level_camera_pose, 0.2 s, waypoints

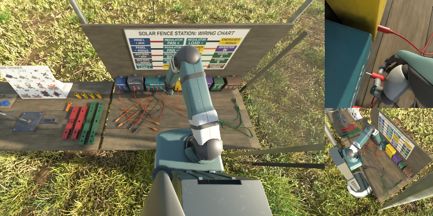R 20 836 575, -58 71 39, 69 69 -21, 2, tips 18 35 106, 20 57 108, 7 46 62. Base. Head 0 64. Camera 899, 0 90 44, 100 0 0
R505709394442571539569569479002t500500500i500500500m500500500 B500500500 E500500

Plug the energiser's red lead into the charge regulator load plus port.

R505710394441571539570569481000t501509495i501490495
